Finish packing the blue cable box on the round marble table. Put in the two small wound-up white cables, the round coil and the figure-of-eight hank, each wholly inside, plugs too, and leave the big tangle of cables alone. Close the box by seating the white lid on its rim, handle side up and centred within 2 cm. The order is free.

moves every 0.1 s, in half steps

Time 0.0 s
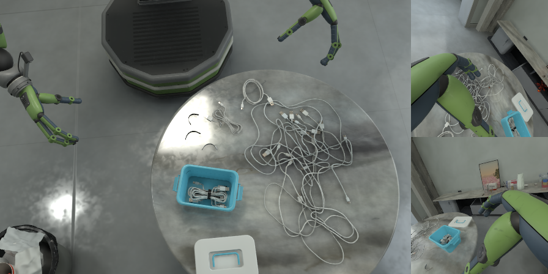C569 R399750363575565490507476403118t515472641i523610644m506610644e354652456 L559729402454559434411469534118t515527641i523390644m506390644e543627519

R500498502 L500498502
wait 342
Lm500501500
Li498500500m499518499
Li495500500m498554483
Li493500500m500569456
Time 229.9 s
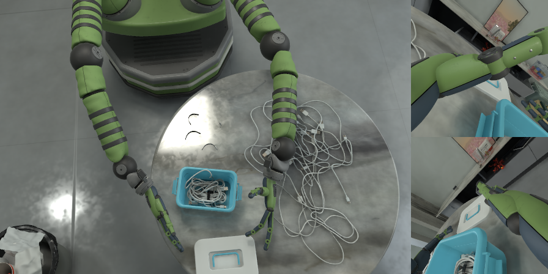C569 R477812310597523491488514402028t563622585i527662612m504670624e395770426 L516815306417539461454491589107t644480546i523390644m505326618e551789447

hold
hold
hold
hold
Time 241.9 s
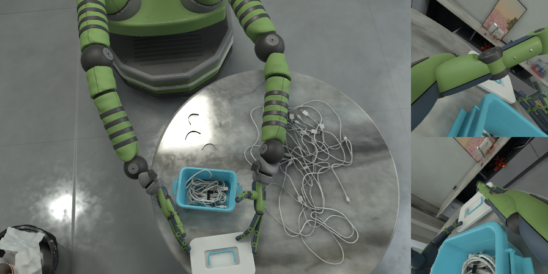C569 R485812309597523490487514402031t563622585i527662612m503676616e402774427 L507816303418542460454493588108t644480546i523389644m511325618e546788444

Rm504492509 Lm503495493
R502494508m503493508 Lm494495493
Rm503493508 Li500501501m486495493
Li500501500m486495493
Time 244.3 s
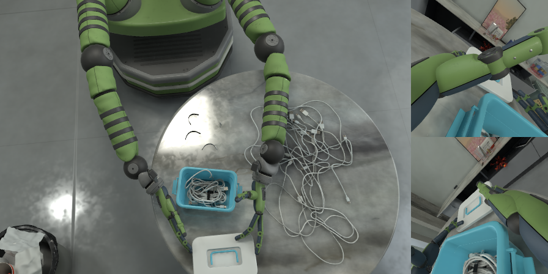C569 R485812309597523491487514402030t562622585i527662612m504673619e402774427 L507815303418542461454493589109t644480546i523389644m512323614e546788444

Rm501496504 Li501500500m500507510
Li501501500m491506509
Lm486509511
Lm486511511
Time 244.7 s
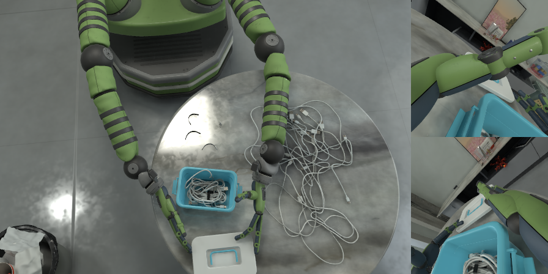C569 R485812309597523490487514402030t562622585i527662612m504673619e402773427 L507815303418542461454493589107t644480546i524390644m499325618e546788444

Rm502496505 Li499499500m490505505
Lm501502501
Rm502496505 Lm514499499
Lm514497497
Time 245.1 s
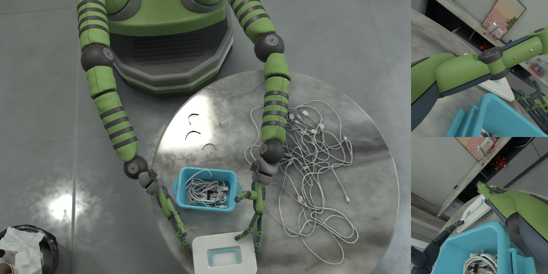C569 R486812309597523491487514402030t562622585i527662612m504674619e402774427 L507815304418542461454493589109t644480546i523389644m499323615e546788444

Lm514502502
Lm514508508
Rm501497503 Lm513512513
Lm507512513
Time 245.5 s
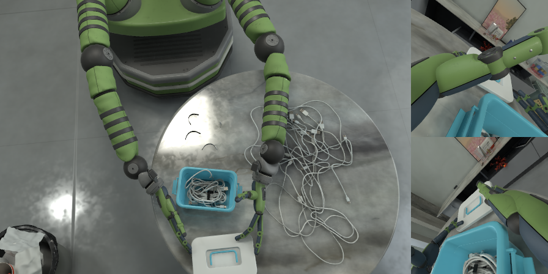C569 R485812309597523491487514402031t562622585i527662612m504675618e402774427 L507815303418542461454493589109t644480546i523389644m513324615e546788444

Li500501500m498510511
Lm489509511
Rm503494507 Li501501500m486507509
Lm486506507
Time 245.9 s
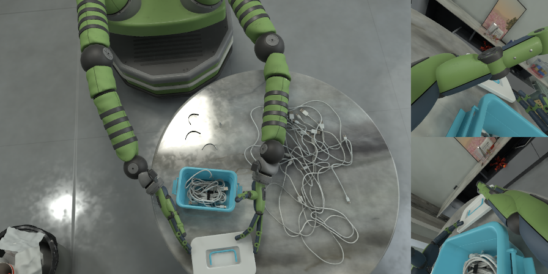C569 R485812309597523490487514402031t562622585i527662612m504675618e402773427 L507815303418542461454493588107t644480546i523390644m498327620e546788444

Rm502493507 Li500499500
Lm504503503
Lm514497497
Rm501495506 Lm514494493
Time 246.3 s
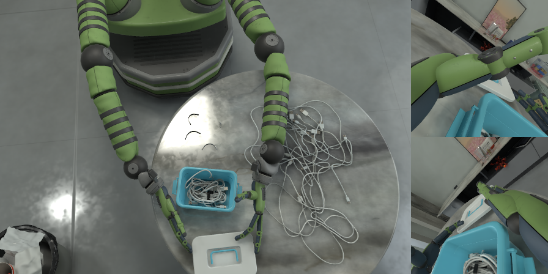C569 R486812309597523491487514402030t562622585i527662612m505672620e402774427 L507815304418542461454493589109t644480546i523389644m499323615e546788444

Rm501495506 Lm514496494
Rm501496505 Lm514501499
Rm501498502 Lm513507508
Rm501499501 Lm506512515
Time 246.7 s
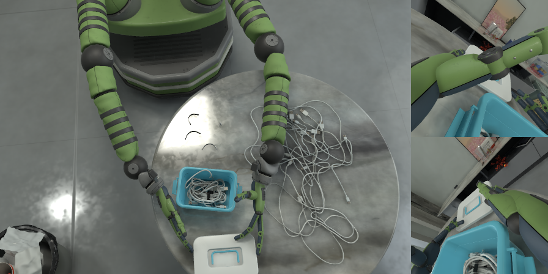C569 R486812309597522491488514402030t562622585i527662612m504672621e402774427 L507815304418542461454493589111t644480546i523389644m514319609e546788444

Lm496510513
Rm501498503 Li500501500m486512514
Lm486512514
Lm486511511
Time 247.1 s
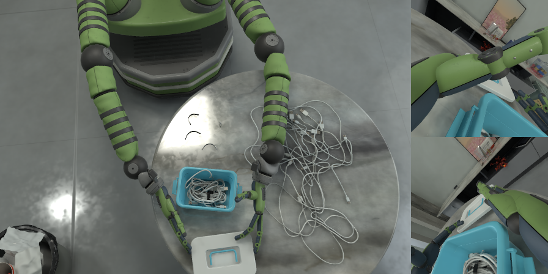C569 R485812309597523491487514402032t562622585i527662612m504676617e402774427 L507815303418542461454493589107t644480546i523390644m497327619e546788444

Rm502497503 Lm495509510
Li500499500m507507508
Lm514503505
Rm501493507 Lm514501501
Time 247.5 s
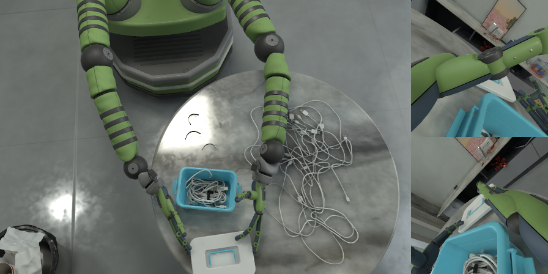C569 R485812309597523490487514402032t562622585i527662612m504677615e402774427 L507815303418542461454493589107t644480546i523389644m500328621e546788444

R504494508m501492509 L492492504m514499498
R502476510m501491509 L492474506m514498496
R502454512m502493508 L490452508m513501500
R500432512m502493507 L490432512m506505506
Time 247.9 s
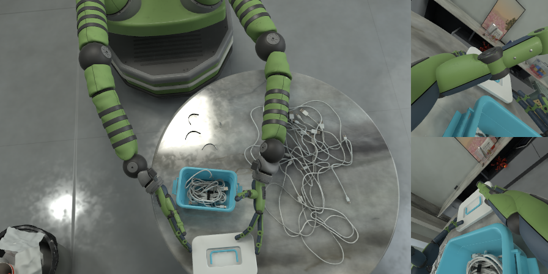C569 R485808310597523491487514402030t562622585i527662612m504673620e401771427 L507811304418542461454493589110t644480546i523389644m513322612e547787444

R498420514m502495506 L490420514m496511513
R498414520m502494506 L488414518i500501500m487511514
R496414528500498500500 L486414524m486513514
R495422544500500500500m502495506 L483422538500508500500m487514514
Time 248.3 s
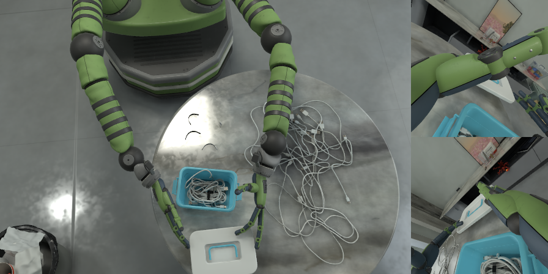C569 R485795312597523490486514402030t562622585i527662612m504672620e398760428 L507799306418542461454493588107t644480546i523390644m496327619e551778446

R495436560498500498500m502495506e432416519 L483434552m495513512e546448531
R495458562498500498500m502495505e424442513 L483456556500510500500m507510510e548460533
R499476558m502495506 L485474550500510500500m514504505e540472531
R501488552500498500500 L483488544i500499500m514499499
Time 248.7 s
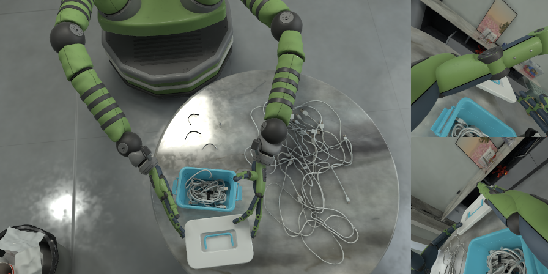C569 R483789319596523487483514402031t562622585i527662612m504675618e386749430 L505793314417542463456493590105t644480546i523390644m499330623e558770451

R505494552e446496503 L483494540500510500500m514495495
R505496552m502495506e466476512 L485496538m514495494
R503498562500498498500m502496504e498438524 L487496544500510500500m513498497
R501498576500502500500e523404540 L485496556500510500500m507503504
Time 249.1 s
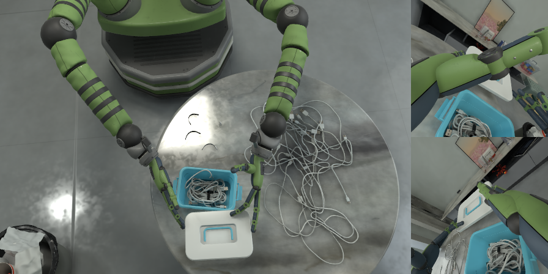C569 R483789326597522486483514403030t562622585i527662612m504673620e381745432 L504792320416542465459493591111t644480546i523389644m513320610e563767455

R495500586500504500500e535392552 L485498568500512500500m498510512
R491500594500506500500m501495504e535396556 L481498580500512500500i500501500m488513516
R489500598498506500500e529406558 L479500588500514500500m486513515
R489498602498506500500e523416556 L477498592500514500500m486514514
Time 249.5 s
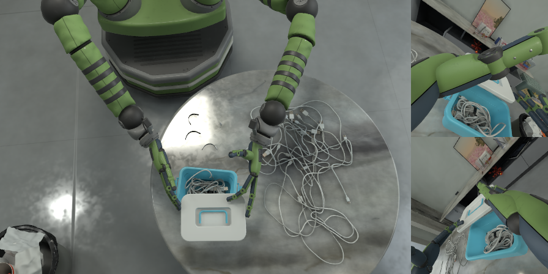C569 R481789340596522481478514404030t562622585i527662612m504674618e387727441 L502792332415542469463493592107t644480546i523390644m497326619e570762463

R489500602500506500500m502495506e517428554 L477500594500514500500m493512512
R489500604500506500500m502496505e513434552 L477500594500514500500m504509509
R491502602500506500500m502495506e511444550 L477500592500514500500m514504504
R493508596500504500500m501494507e509456542 L477506586500514500500m514499499
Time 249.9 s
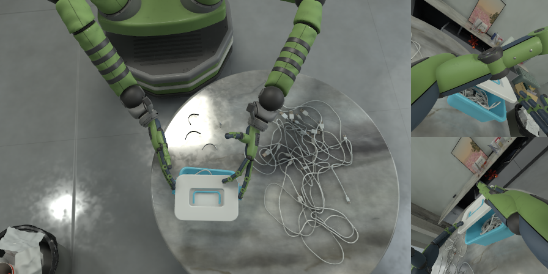C569 R479789355594523475472514405031t562622585i527662612m505674618e391715450 L500793346413542473467493594106t644480546i523390644m499329622e577756471

R495514582500504500500e508470530 L479512574500514500500m514496495
R497522560e510486514 L483522554m514496495
R499526538e512500500 L486526534m514499498
R500528520 L490528518m508503505
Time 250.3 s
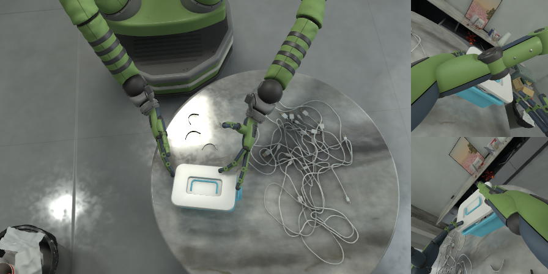C569 R478793364593523473469514406030t562622585i527662612m504672621e393710455 L498796354412542476471493595110t644480546i523390644m514321612e581756477

R500528510 L492528510m498506508
R502526506m501497503 L494526506i500499500m487508510
R504522502m502498503 L494524504m486513515
R504516502m502498502 Lm486514514
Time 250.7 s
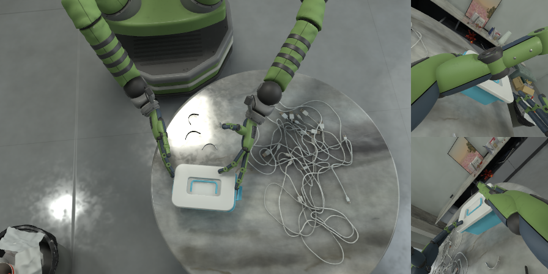C569 R478797364593523473469514406031t562622585i527662612m504674619e395712453 L498800355412542476471493595108t644480546i523389644m501325618e581758477

L494510502m490515514
Rm501497503 Lm494513513
Rm500496504 L492508504m499512512
Lm504510510
